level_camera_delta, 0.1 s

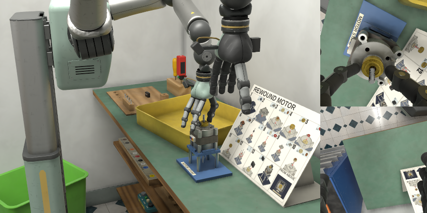R 157 300 931, 0 100 0, -21 0 98, 126, tips 0 -75 145, 23 74 147, 0 74 147, -23 74 147. L 140 537 1409, 0 100 0, 75 0 66, 34, tips 0 25 145, 23 -79 144, 0 -27 146, -23 -81 144. Base. Camera 1528, -1 32 95, 100 3 0

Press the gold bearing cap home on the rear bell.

R500500500 L500500500500500500502t500502500i500486492m500500500r500484490 B500500500
